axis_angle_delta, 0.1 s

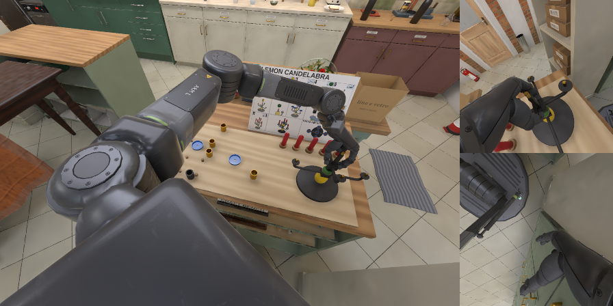R 39 -296 735, -86 -17 -48, 50 -9 -86, 96, tips 15 -12 123, 24 105 124, 6 106 125, -10 40 66, -21 39 60. L 516 19 985, -24 -10 -97, -48 88 3, 24, tips 14 -29 123, 23 -68 125, 6 -68 125, -10 -43 56, -22 -42 51. Base. Head 44 53. Camera 45 51 1467, 43 42 -80, 69 -72 0

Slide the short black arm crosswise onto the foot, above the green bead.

right position: 0.0 0.0 0.0; rotation: -0.47 -0.89 -0.01 0.1; thumb: 0.0 0.0 0.0; index: -0.1 0.0 0.0; middle: 0.0 0.0 0.0; ring: 0.0 0.0 0.0; little: -0.1 0.0 0.1
left position: 0.0 0.0 -1.2; rotation: 0.64 -0.67 0.37 0.2; gripper: 1.0; thumb: 0.3 -2.1 -0.6; index: -0.1 1.2 -0.3; middle: 0.0 0.9 -0.3; ring: 0.0 0.0 0.0; little: 0.1 0.1 0.0
